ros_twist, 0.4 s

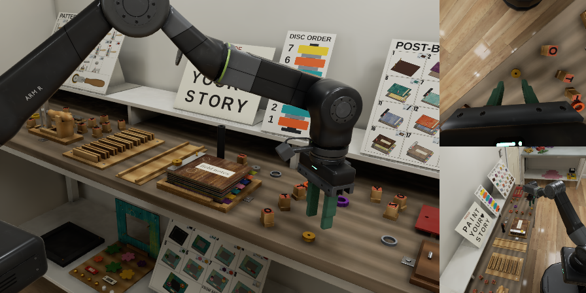R 437 -580 58, 0 0 -100, 64 77 0, 38. Base. Camera -243 -716 462, 82 43 -37, 47 -88 2

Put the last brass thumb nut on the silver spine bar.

twist: {linear: {x: -0.004, y: 0.033, z: -0.001}, angular: {x: -0.01, y: 0.00, z: 0.20}}
gripper: {position: 0.038}
cmd_vel: {linear: {x: 0.000, y: 0.000}, angular: {z: 0.000}}
